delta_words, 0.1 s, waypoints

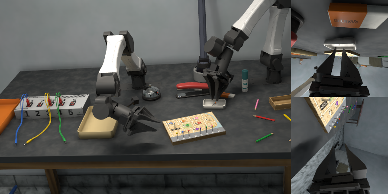R -49 787 1271, 85 42 -31, 47 -87 12, 32. L 194 842 1528, -44 74 -51, 74 -3 -68, 20. Camera 1675, -5 47 88, 99 11 0

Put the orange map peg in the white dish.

R right 0 tipaway 0 open 1 L right 16 up 58 away 18 tipaway 4 ccw 1 tipright 3
